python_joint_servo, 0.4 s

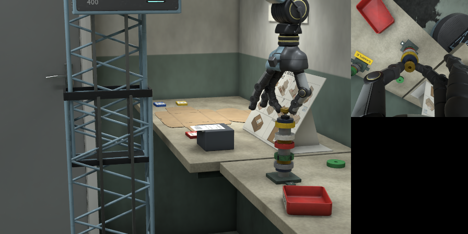R joints -18 66 39 103 -67 39 -118, 492 473 225, 0 -1 -100, -80 -60 0, 23, tips 0 -24 175, 30 95 176, 0 23 178, -30 94 177. Torso joints 885. Base. Camera 1917 -150 511, -96 20 -20, 20 98 -1
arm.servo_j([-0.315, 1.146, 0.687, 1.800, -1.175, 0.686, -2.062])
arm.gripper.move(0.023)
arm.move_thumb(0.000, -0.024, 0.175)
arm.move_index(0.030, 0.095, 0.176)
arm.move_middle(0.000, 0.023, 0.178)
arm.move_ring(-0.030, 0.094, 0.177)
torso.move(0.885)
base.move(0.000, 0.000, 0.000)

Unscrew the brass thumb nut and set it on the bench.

arm.servo_j([-0.246, 1.199, 0.786, 1.800, -1.262, 0.769, -2.415])
arm.gripper.move(0.008)
arm.move_thumb(0.000, -0.007, 0.169)
arm.move_middle(0.000, -0.003, 0.168)
